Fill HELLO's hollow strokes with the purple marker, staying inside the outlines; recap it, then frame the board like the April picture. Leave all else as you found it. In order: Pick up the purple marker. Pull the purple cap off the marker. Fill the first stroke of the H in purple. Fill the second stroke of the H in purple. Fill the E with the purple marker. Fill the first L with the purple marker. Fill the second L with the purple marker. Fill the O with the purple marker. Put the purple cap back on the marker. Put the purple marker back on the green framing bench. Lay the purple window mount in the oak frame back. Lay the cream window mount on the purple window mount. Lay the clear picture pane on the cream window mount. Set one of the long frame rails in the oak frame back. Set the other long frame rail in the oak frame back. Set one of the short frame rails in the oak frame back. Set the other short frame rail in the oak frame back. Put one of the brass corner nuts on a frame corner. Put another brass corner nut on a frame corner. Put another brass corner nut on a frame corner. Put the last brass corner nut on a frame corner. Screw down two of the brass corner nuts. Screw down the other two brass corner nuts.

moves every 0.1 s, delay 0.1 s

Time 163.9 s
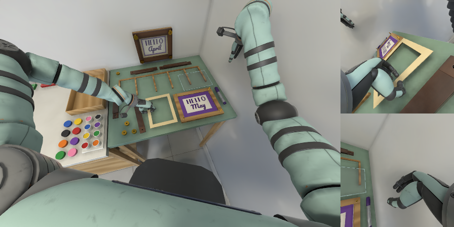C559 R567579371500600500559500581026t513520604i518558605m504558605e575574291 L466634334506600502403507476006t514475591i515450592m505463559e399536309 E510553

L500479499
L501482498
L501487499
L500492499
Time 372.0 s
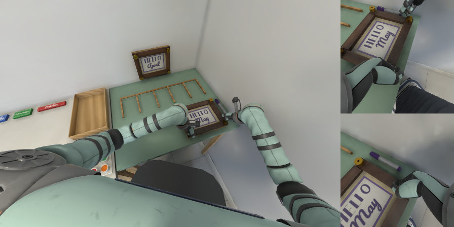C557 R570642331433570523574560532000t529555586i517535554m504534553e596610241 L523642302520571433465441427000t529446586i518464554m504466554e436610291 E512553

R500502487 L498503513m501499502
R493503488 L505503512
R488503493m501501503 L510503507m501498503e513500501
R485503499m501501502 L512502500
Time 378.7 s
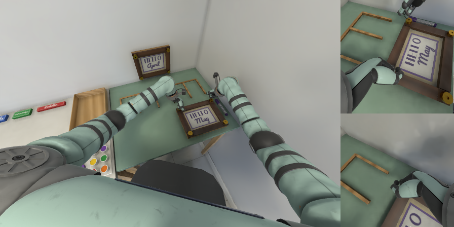C557 R553640371432570523573560532000t529555586i517535554m504534554e577594279 L513640340520570432465440428000t529446586i518464554m505466554e440598304 E512553

R505504499 L495504498
R509503498 L490503499
R511502493 L489503504
R508502488m501501502 L492503509
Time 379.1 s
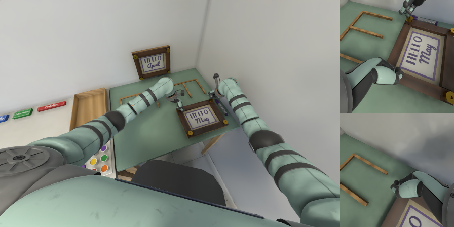C557 R556641371433570523573560532000t529555586i517535554m504533552e578594279 L510641342520571432465441427000t529446586i518464554m504467552e438598304 E512553

R501502487 L499502512
R494502488 L505502511m500499502
R488503492m500501502 L511502505
R485503499m500501503 L513501499
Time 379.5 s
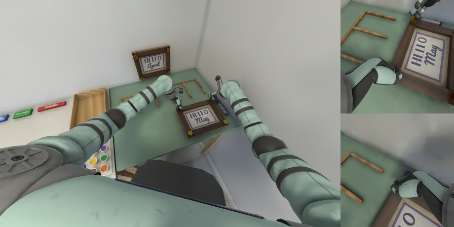C557 R555641367433570523574560532000t529555586i517535554m505533552e579598275 L512641346520571432466440427000t529446586i518464554m505468551e442596307 E512553

R487503506 L511501491m500498503
R492503511m500502503 L507502486m500498503
R499503512 L500502485m500498504
R505502511 L493502487m500498504
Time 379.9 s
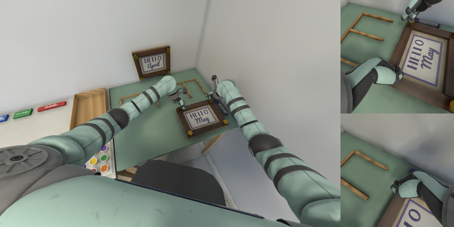C557 R552641371433571523574560532000t529555586i517535554m505533553e576595280 L514641342520571433466441427000t529446586i518464554m505467552e442598305 E512553

R511503505m500502504 L488503493m500498504
R513503499 L486503499
R512503492 L487503506
R508503486 L492503511
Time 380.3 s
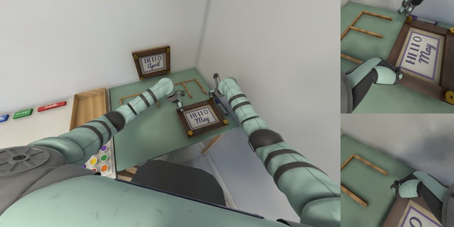C557 R557641372433570523574560532000t529555586i517535554m504534554e578594280 L510641342520571433465441427000t529446586i518464554m504466553e438598304 E512553

R500503485m501502503 L500503512
R493504487 L506503511
R488504493 L511503506m501497504
R485504499 L513503499
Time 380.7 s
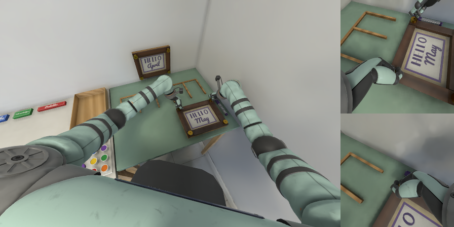C557 R555641367433571523574559532000t529555586i517535554m505534555e579598276 L512641347520571433465441427000t529446586i518464554m505467553e442596307 E512553

R486504506 L511503492
R491504512m500501501 L507503487
R499504513 L500504485
R505504511 L493504486m499498503
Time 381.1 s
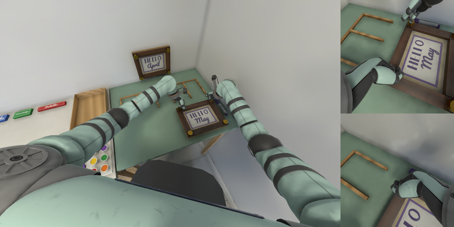C557 R552641371433571523574559532000t529555586i517535554m505534554e576595280 L515641344520572433466441427000t529446586i518464554m505465554e442597306 E512553

R511504506m499502502 L487504492
R513503499 L485505498m500499503
R511503492 L487504506
R507503487 L491504511m501499503
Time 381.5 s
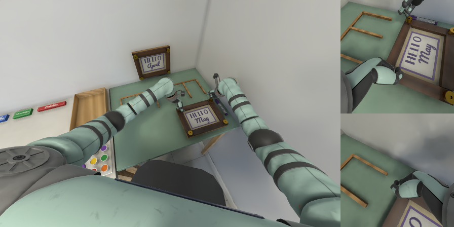C557 R556641372433570523574560532000t529555586i517535554m504534553e577594280 L510641341520572433465441427000t529446586i518464554m504466554e438598305 E512553

R500503485m500501503 L499504513
R493504487 L506504511m501498502
R487504493 L511503505
R485504499m501501502 L513503499
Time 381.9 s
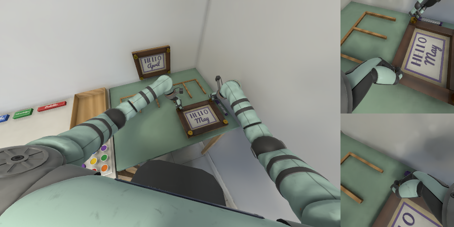C557 R556641368433571523574559532000t529555586i517535554m504534554e578598276 L511641346520571433465441427000t529446586i518464554m505467553e442596307 E512553

R486504507 L511503492
R491504512 L506503487m499498504e503508493
R499504513 L499503485
R505504511m500501502 L493504486
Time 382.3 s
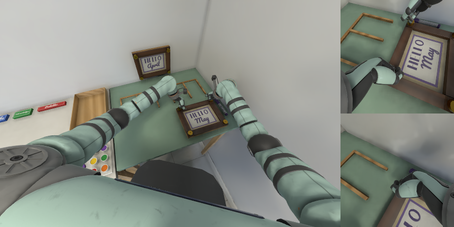C557 R552641372433571523574560532000t529555586i517535554m505534554e575595280 L514641343520571433466441427000t529446586i518464554m504466554e442598305 E512553

R510503505m500501502 L488504492
R513503499 L485504499
R512503492 L487504506
R507503486 L492504511m501499502
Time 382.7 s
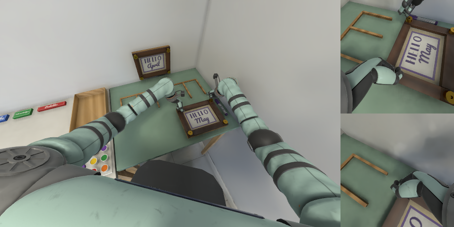C557 R556641372433570523574560532000t529555586i517535554m505534553e577594280 L510641341520571433465441427000t529446586i518464554m504466554e438599304 E512553

R500503485 L499503513
R493503487 L506503511
R487504493 L511503506
R485504499e496500502 L513503499
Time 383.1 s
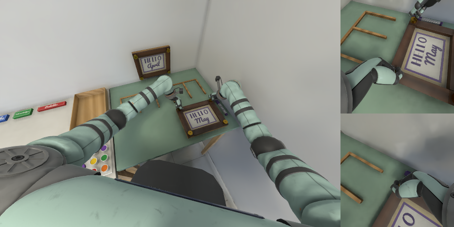C557 R556641367433571523574559532000t529555586i517535554m505534554e578598276 L511642346520571433465441427000t529446586i518464554m505467553e443596307 E512553

R487504506 L510503492m500497504
R492504512 L507502487
R499503513 L500503485
R505503511 L493504486
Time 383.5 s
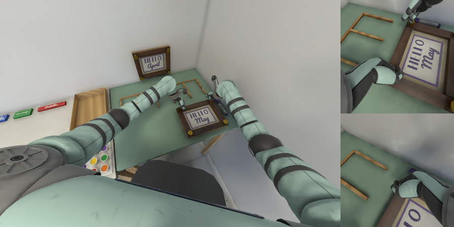C557 R552641371433571523574560532000t529555586i517535554m505534553e576595280 L515641343520571433466441427000t529446586i518464554m505466554e443598305 E512553

R510503505m499502502 L488504492
R513503499 L485504498
R512503492 L487504506m501499502
R507503487m500502503 L491504511
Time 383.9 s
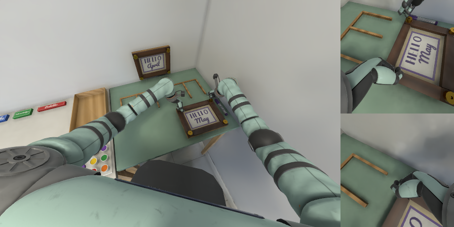C557 R556642372433570523574560532000t529555586i517535554m504534553e578594280 L510641341520571433465441427000t529446586i518464554m504466554e438599304 E512553

R500503485 L499504513m501499502
R493503487m501501503 L505503511
R488504493 L510503505
R486504499 L512502500
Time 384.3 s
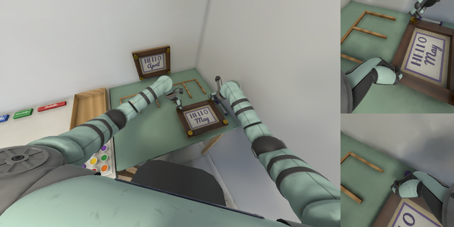C557 R555641368433571523574559532000t529555586i517535554m504534555e579598276 L512642346520571433465441427000t529446586i518464554m506467553e442596307 E512553

R489504501 L508502498m499498504
hold
Rm501500501
Lm499497504
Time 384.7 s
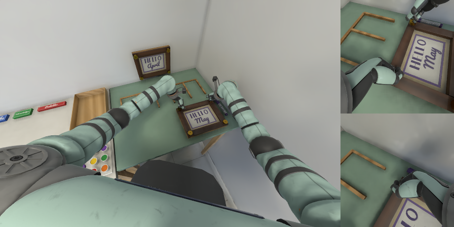C557 R553641368433571523574559532000t529555586i517535554m504534555e578598276 L514642346520571433466441427000t529446586i518464554m505467553e444596307 E512553

R497504500 L502502498
R495504505 L504502493m500497505
R494504510m500501500 L505503488m500497505
R498503511 L500503486
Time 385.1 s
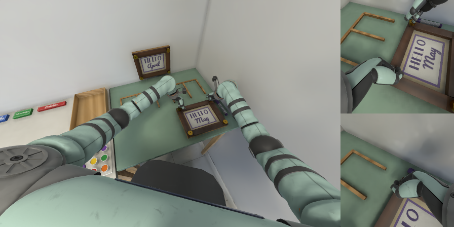C557 R552642370433571523574560532000t529555586i517535554m506533553e576596279 L515642344520571433466441427000t529446586i518464554m505466555e443597306 E512553

R504503510 L493504487
R510503505m499501502 L488505492
R513502500 L485505498
R511502493 L487505505
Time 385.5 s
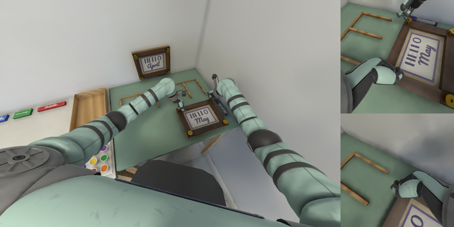C557 R555642373433570523574560532000t529555586i517535554m505533552e576593281 L512641341520572433465442427000t529446586i518464554m504465556e439599304 E512553

R507502488 L491505511m501499502
R500503486m500502503 L497504513m501499502
R493503488 L504504511m501499502
R488503493 L509503506
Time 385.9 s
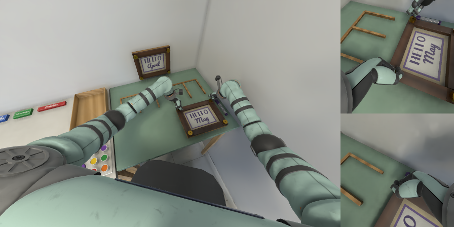C557 R556642368433570523574559532000t529555586i517535554m504534554e579597276 L511642346520571433465441427000t529446586i518464554m504467553e441597306 E512553

R486504499 L512503500
R487504506 L511503493
R491504511 L508502487
R498504512 L501503485m500498504
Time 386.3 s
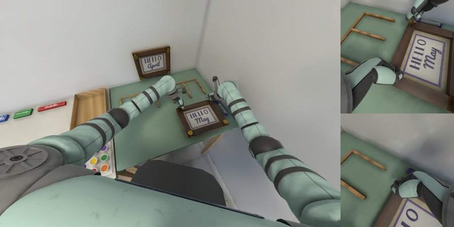C557 R552642370433571523574559532000t529555586i517535554m504534553e576596278 L515642344520571433466441427000t529446586i518464554m505466554e443597306 E512553

R504503511m500501502 L494504486m500498503
R510503505 L488504491
R513503499 L485505497
R512503492m500502504 L487505504
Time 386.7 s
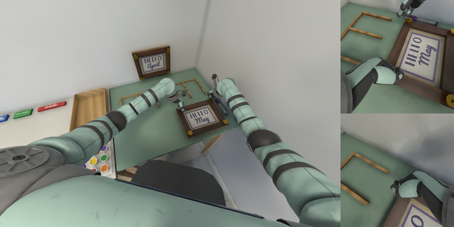C557 R555642372433570523574560532000t529555586i517535554m504533552e576594280 L511642341520572433465442427000t529446586i518464554m504466555e439599304 E512553

R507503487 L491504510m501499501
R500503486m501502504 L498504512
R494503488 L505503511
R489504493 L510503506
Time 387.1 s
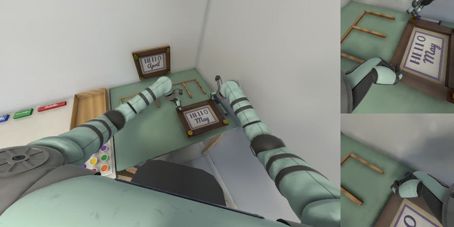C557 R556641369433571523574559532000t529555586i517535554m504534555e579597276 L510642345520571433465441427000t529446586i518464554m505467552e441597306 E512553

R486505499 L513502500
R486505505 L511502492
R490505510 L507503487m499498504
R497504512m500500501 L500503486m499498504
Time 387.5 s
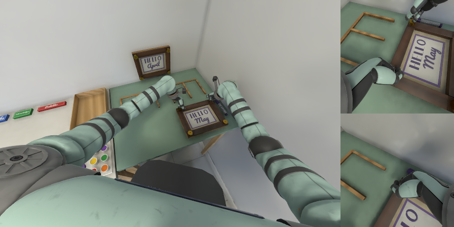C557 R552642370433571523574559532000t529555586i517535554m505534554e576596279 L515642344520571433466441427000t529446586i518464554m505466554e443597306 E512553

R504504511 L493504487
R510504506 L488504492
R513503500 L486505497
R512503492m499502503 L488505504
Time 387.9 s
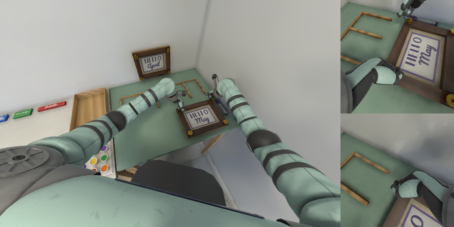C557 R555642373433570523574560532000t529555586i517535554m505533553e576594280 L512641341520572433465442427000t529446586i518464554m504465555e439599304 E512553

R507503487m499503503 L491505510
R500503486e509510488 L497504512m501499502
R494503488 L504503511
R488504493 L510503506m501498503
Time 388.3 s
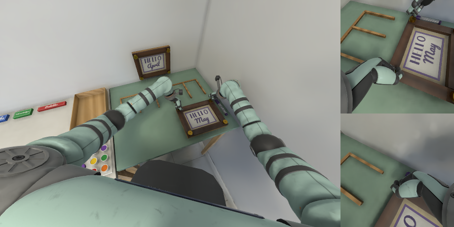C557 R556641368433571523574559532000t529555586i517535554m504535554e579597276 L511642346520571433465441427000t529446586i518464554m504467553e441597306 E512553

R486504499 L513503500
R487504506 L511503493
R490504511m501501501 L507503487
R497504512 L501503485m500498504
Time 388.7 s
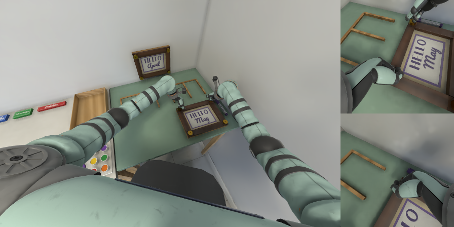C557 R552642370433571523574559532000t529555586i517535554m504534553e576596279 L515642344520572433466441427000t529446586i518464554m505466554e443597306 E512553

R504503511m501501502 L494504486m500498503
R511503505m500501503 L488504491e491508492
R514503499 L486505497
R512503492 L488505504
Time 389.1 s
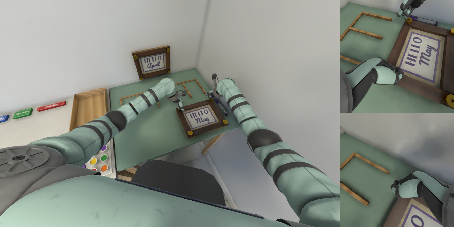C557 R555642373433570523574560532000t529555586i517535554m505533553e576593280 L511642341520572433465442427000t529446586i518464554m505466555e439599304 E512553

R507503487 L491504509
R500503486m500502504 L497504512m500499502
R494503488 L503503512
R494504492 L504503507
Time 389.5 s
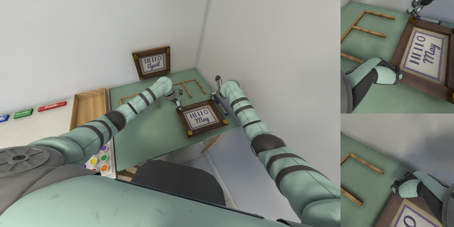C557 R556641368433571523574559532000t529555586i517535554m504534555e579597276 L510642346520571433465441427000t529446586i518464554m505467552e441597306 E512553

hold
hold
Lm500497504
R498504498m501501501 L500501500
R498500498m501500500 L500498500m500497505
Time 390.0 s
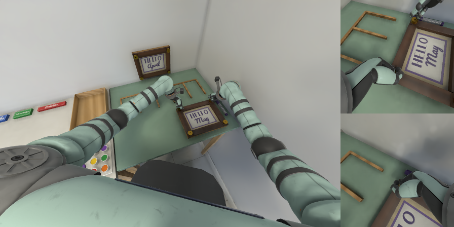C557 R556641367433571523574559532000t529555586i517535554m504535556e579598276 L511642346520571433466441427000t529446586i518464554m505467552e442597306 E512553

R498496498 L501493500
R499489499 L501487499m500497505
R500482495m500499499 L500482495m500500501
R506481477m500499498 L500481480m500502498
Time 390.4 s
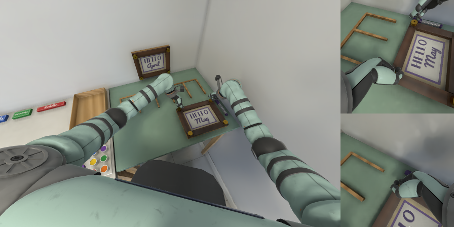C557 R555637366433570523573560532000t529555586i517535554m505535555e580598273 L511638345520571432466440428000t529446586i518464554m505464557e440596305 E512553

R513483458 L501483464m500502497
R515483450e527517463 L502483457
R516484450e526512463 L502484457
R515487455 L503486462
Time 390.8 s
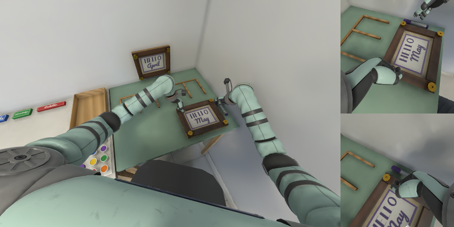C557 R561630347433570524574560532000t529555586i517535554m505534554e590605258 L512630329520571433466441427000t529446586i518464554m505466554e432600302 E512553

R512489463 L502488468
R508492473499499500500 L501492477
R505494483 L500495486
R502497492 L499497493
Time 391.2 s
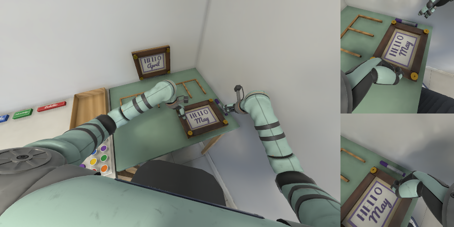C557 R566627335433570523573560532000t529555586i517535554m505534554e596607249 L512627318520571432466440428000t529446586i518464554m505466554e429600301 E512553

hold
hold
hold
L500499499
hold
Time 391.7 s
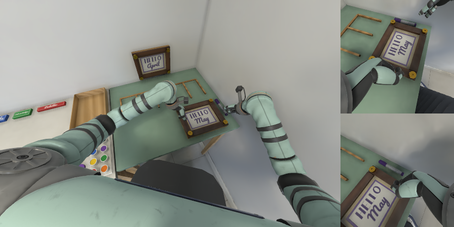C557 R566627334432570523573560532000t529555586i517535554m505534554e596607248 L512627318520570432466440428000t529446586i518464554m505466554e429600301 E512553

hold
Li500501500
Lt500504505i499505510m500501503
Lt497520515i500500533m500501518
Lt492544520i501474550m499478544
Lt487555512i500447541m499450546
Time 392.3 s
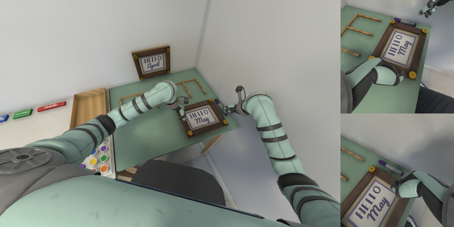C557 R566627334432570523573560532000t529555586i517535554m505534554e596607248 L512627318520570432466440428003t526474604i517457597m504460587e429600301 E512553

Lt487545503i500446519m499450531
Lt490527497i501467500m500462508
Li500487497m500482500
Li500495499
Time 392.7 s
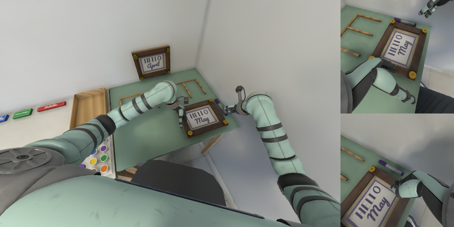C557 R566627334432570523573560532000t529555586i517535554m505534554e596607248 L512627318520570432466440428081t514510603i518412604m504412605e429600301 E512553

hold
Rt500496504i500496508m500499503
Rt499482514i500498531m499500519
Rt492457520i501522549m499519542
Rt487447514i503555542m499546546
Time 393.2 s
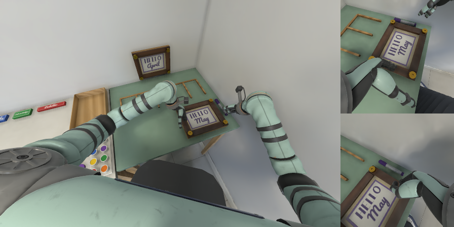C557 R566627334432570523573560532000t530544595i517529572m504532565e596607248 L512627318520570432466440428081t513510603i518411604m504410605e429600301 E512553

Rt486453504i502553522m499554531
Rt489471498i500533502m499536511
Rt494486497i498513497m500520500
Ri499506498m500508499
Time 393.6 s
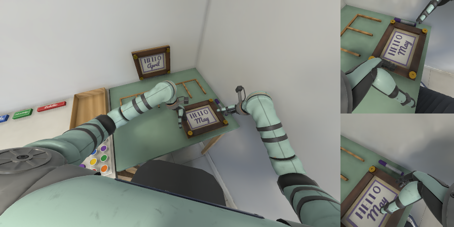C557 R566627334432570523573560532079t514493604i519585606m503583606e596607248 L512627318520570432466440428081t513510603i518411604m504410605e429600301 E512553

hold
R497493498 L489497495
R494483497 L471494490e475502491
R492477496 L460493487e465501487
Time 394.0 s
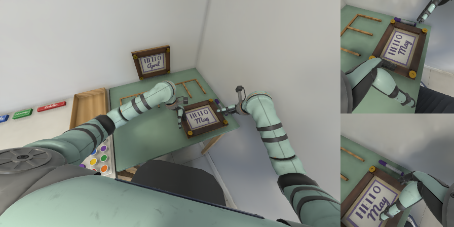C557 R564624334432570523573560532081t513490603i518589604m503589605e596606249 L506626316520570432466440428081t513510603i518411604m504410605e423601299 E512553

R491475496 L457493485e462498486
R491476496 L460493486e464495486
R492476497 L465494488e468494487
R494483498 L474495491e476495489
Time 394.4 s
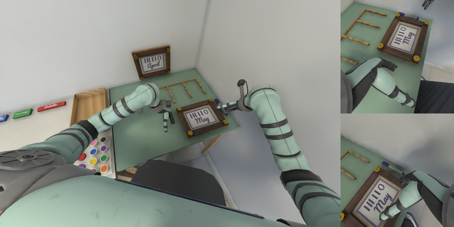C557 R561614333433570523573560532081t513489603i518589604m503589605e599602253 L490624311521571432466440427081t513510603i518411604m504410605e408599292 E512553

R497492499 L483497494
R500497499 L491498497
L497498498
hold
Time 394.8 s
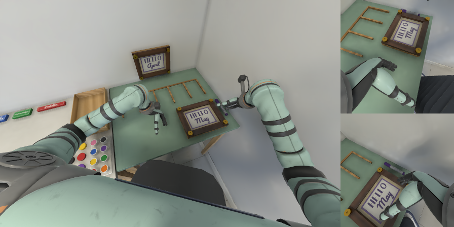C557 R561612333433570523573560532081t513489603i518589604m503589605e600601254 L485623309520570432465440428081t513510603i518411604m504410605e403598290 E512553

hold
hold
hold
hold
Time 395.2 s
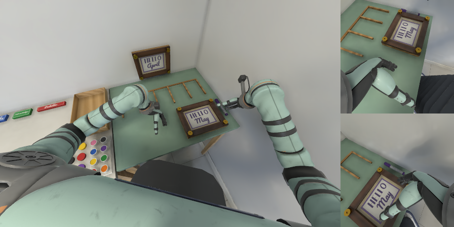C557 R561612333432570523573560532081t513489603i518589604m503589605e600601254 L485623309520570432465440428081t513510603i518411604m504410605e403598290 E512553

hold
hold
hold
hold
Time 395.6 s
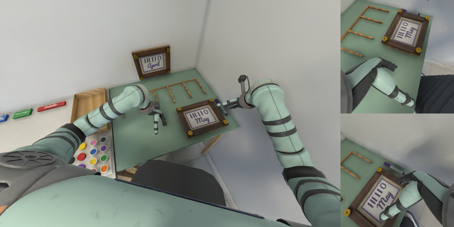C557 R561612333432570523573560532081t513489603i518589604m503589605e600601254 L485623309520570432465440428081t513510603i518411604m504410605e403598290 E512553

hold
hold
hold
hold
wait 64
done
